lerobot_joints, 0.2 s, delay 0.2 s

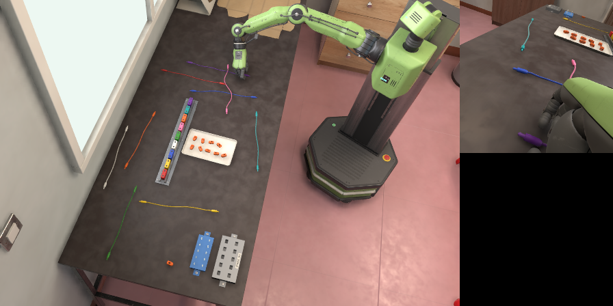R joints -52 103 48 71 94, 371 -598 4, -12 27 -95, 91 41 0, 17, tips 17 25 106, 17 69 107, 6 43 74, -10 40 66. Torso joints 499. Base. Camera 1691 178 1669, -46 -28 -84, -61 79 7
{"j1.pos": -52.4, "j2.pos": 103.4, "j3.pos": 47.8, "j4.pos": 70.6, "j5.pos": 94.5, "grip.pos": 17, "thumb_x.pos": 16.7, "thumb_y.pos": 24.7, "thumb_z.pos": 106.2, "index_x.pos": 17.1, "index_y.pos": 69.1, "index_z.pos": 107.4, "middle_x.pos": 6.2, "middle_y.pos": 43.4, "middle_z.pos": 73.9, "ring_x.pos": -10.0, "ring_y.pos": 40.3, "ring_z.pos": 65.9, "t1.pos": 498.8, "forward.pos": 0.0, "left.pos": 0.0, "turn_left.pos": 0.0}

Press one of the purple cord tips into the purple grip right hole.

{"j1.pos": -52.5, "j2.pos": 103.1, "j3.pos": 48.8, "j4.pos": 68.9, "j5.pos": 93.5, "grip.pos": 17, "thumb_x.pos": 17.5, "thumb_y.pos": 24.3, "thumb_z.pos": 106.1, "index_x.pos": 17.1, "index_y.pos": 69.2, "index_z.pos": 107.5, "middle_x.pos": 6.0, "middle_y.pos": 43.2, "middle_z.pos": 74.1, "ring_x.pos": -10.2, "ring_y.pos": 40.3, "ring_z.pos": 65.7, "t1.pos": 498.8, "forward.pos": 0.0, "left.pos": 0.0, "turn_left.pos": 0.0}
